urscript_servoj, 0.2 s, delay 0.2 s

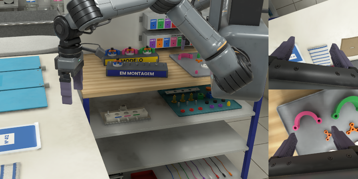R joints 20 121 -65 83 -45 26 -36, 179 -813 87, 6 -15 -99, -94 -35 0, 92. L joints 138 -6 126 78 74 53 -153, 529 414 306, 0 0 -100, 0 100 0, 94. Torso joints 380. Base. Camera 190 1344 770, 14 -90 -42, -99 -17 2
servoj([0.3508, 2.1107, -1.1382, 1.4407, -0.7816, 0.4615, -0.6211]) # right
rq_move(6) # right
servoj([2.4150, -0.1079, 2.2014, 1.3618, 1.2946, 0.9182, -2.6780]) # left
rq_move(0) # left
set_torso([0.380])
set_base([0.000, 0.000, 0.0000])

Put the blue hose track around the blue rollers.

servoj([0.4278, 2.0864, -1.4059, 1.2567, -0.6005, 0.5656, -0.7708]) # right
set_base([0.000, 0.000, -0.0001])
